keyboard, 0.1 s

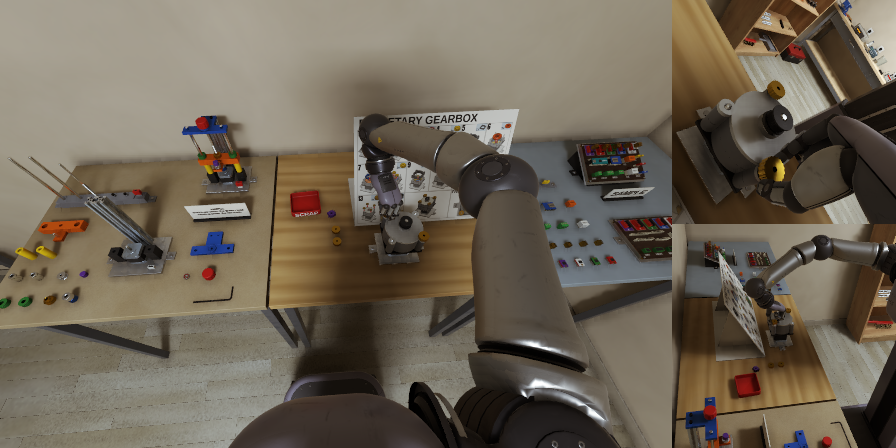R 128 543 396, 0 100 1, 34 1 -94, 11, tips 12 23 105, 12 55 106, 6 37 54, -8 35 48. Base. Camera 669, 0 83 55, 100 0 0

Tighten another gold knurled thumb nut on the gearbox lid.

> e13 x11
